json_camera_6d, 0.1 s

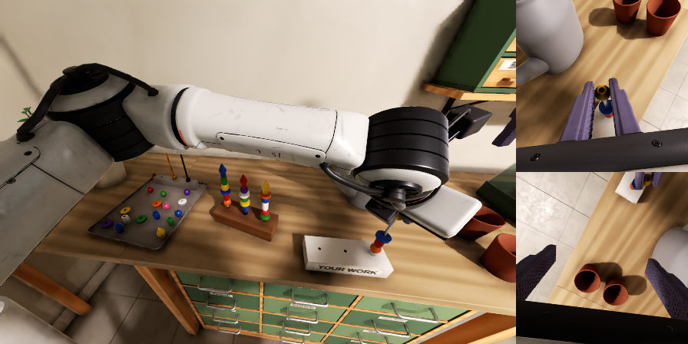R 418 -16 224, 0 82 57, -24 -56 80, 128. L 276 77 334, 60 36 71, 53 49 -70, 21. Base. Head 6 35. Camera 443, 0 -82 -57
{"right": {"position": [0.418, -0.016, 0.224], "rotation": [-0.971, 0.138, -0.194, -0.238, -0.557, 0.796], "gripper": 0.128}, "left": {"position": [0.276, 0.077, 0.334], "rotation": [0.599, -0.794, -0.101, 0.527, 0.486, -0.697], "gripper": 0.021}, "base": [0.000, 0.000, 0.000], "head": [0.104, 0.611]}

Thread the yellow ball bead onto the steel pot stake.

{"right": {"position": [0.418, -0.016, 0.224], "rotation": [-0.971, 0.137, -0.194, -0.238, -0.557, 0.796], "gripper": 0.128}, "left": {"position": [0.276, 0.097, 0.347], "rotation": [0.600, -0.794, -0.100, 0.527, 0.486, -0.697], "gripper": 0.000}, "base": [0.000, 0.000, 0.000], "head": [0.105, 0.611]}
